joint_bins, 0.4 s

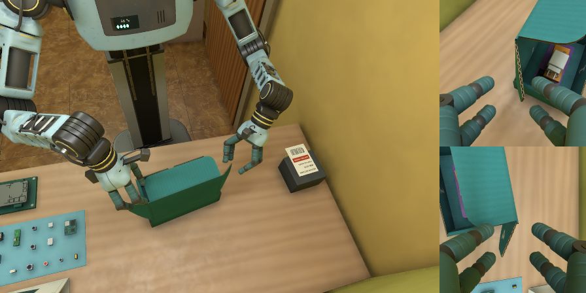R joints 35 32 -29 110 50 -99 50, 509 -147 249, 28 26 -93, 96 -17 24, 39, tips 19 -27 131, 19 28 131, -19 27 131, -19 -28 131. L joints 13 28 -13 110 56 -80 51, 500 143 194, 33 -55 -76, -89 -46 -6, 39, tips 19 28 131, 19 -27 131, -19 -27 131, -19 28 131. Torso joints 757. Base. Camera 791 -126 915, -43 29 -86, 40 91 11

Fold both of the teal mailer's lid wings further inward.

54 153 165 143 115 211 120 89 128 128 128 128 128 128 128 128 128 128 128 128 114 137 123 134 93 161 107 90 128 128 128 128 128 128 128 128 128 128 128 128 128 128 128 128
